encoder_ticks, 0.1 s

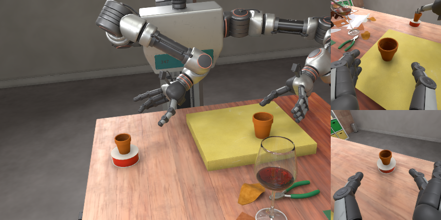R joints 116 3 -124 95 -103 107 52, 560 -164 128, 44 -76 -48, -86 -50 0, 109, tips 0 -64 145, 23 102 129, 0 63 147, -23 101 130. L joints 72 75 -86 103 -44 32 -158, 588 269 117, 46 -75 -48, -86 -50 -5, 121, tips 0 71 145, 23 -67 147, 0 -67 147, -23 -67 147. Torso joints 688. Camera 1636 -146 687, -89 2 -45, 7 99 -8
3364,2082,641,3126,881,3269,2636,109,0,-64,145,23,102,129,0,63,147,-23,101,130,2870,2897,1068,3222,1552,2411,254,121,0,71,145,23,-67,147,0,-67,147,-23,-67,147,688

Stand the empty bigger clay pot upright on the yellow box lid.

3364,2082,641,3126,881,3269,2635,110,0,-64,145,23,102,129,0,63,147,-23,103,129,2883,2942,1091,3233,1566,2460,256,120,0,69,145,23,-67,146,0,-68,147,-23,-68,147,688
